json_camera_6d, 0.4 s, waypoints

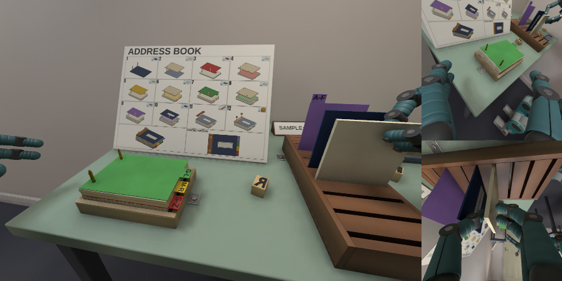R 261 -11 226, -54 60 59, -26 55 -79, 13, tips 0 -16 145, 12 14 147, -12 15 147. L -284 23 233, 79 19 58, 57 11 -81, 126, tips 0 75 145, 12 -74 147, -12 -74 147. Base. Head 6 27. Camera 232, 0 -89 -45
{"right": {"position": [0.261, -0.011, 0.226], "rotation": [0.798, 0.586, 0.143, -0.261, 0.549, -0.794], "gripper": 0.013, "thumb": [0.000, -0.016, 0.145], "index": [0.012, 0.014, 0.147], "middle": [-0.012, 0.015, 0.147]}, "left": {"position": [-0.284, 0.023, 0.233], "rotation": [0.222, -0.975, 0.023, 0.574, 0.112, -0.811], "gripper": 0.126, "thumb": [0.000, 0.075, 0.145], "index": [0.012, -0.074, 0.147], "middle": [-0.012, -0.074, 0.147]}, "base": [0.000, 0.000, 0.000], "head": [0.111, 0.466]}

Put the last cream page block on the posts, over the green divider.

{"right": {"position": [0.261, -0.012, 0.226], "rotation": [0.797, 0.586, 0.143, -0.261, 0.549, -0.794], "gripper": 0.004, "thumb": [0.000, -0.012, 0.146], "index": [0.012, 0.009, 0.147], "middle": [-0.012, 0.010, 0.147]}, "left": {"position": [-0.284, 0.023, 0.233], "rotation": [0.222, -0.975, 0.023, 0.574, 0.112, -0.811], "gripper": 0.126, "thumb": [0.000, 0.075, 0.145], "index": [0.012, -0.074, 0.147], "middle": [-0.012, -0.074, 0.147]}, "base": [0.000, 0.000, 0.000], "head": [0.112, 0.466]}
